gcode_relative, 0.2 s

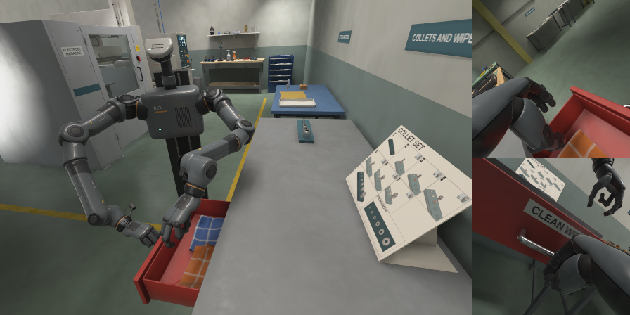R 566 -100 709, 14 42 -89, 51 74 43, 0, tips 17 42 123, 24 54 124, 6 49 124, -13 41 61. L 728 33 907, 7 -10 -99, -74 66 -12, 50, tips 17 -14 123, 27 -80 125, 6 -80 124, -13 -40 67. Base. Camera 1229 161 1430, -87 12 -48, 16 99 -5

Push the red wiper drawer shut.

T1 G91 G1 X13.7 Y38.1 Z0.2 A-0.3 B-0.1 C-0.1 S0.0
T1 M100 (middle) 0.0 1.2 0.0
T2 G91 G1 X0.0 Y0.0 Z0.0 A0.0 B0.0 C0.0 S50.1
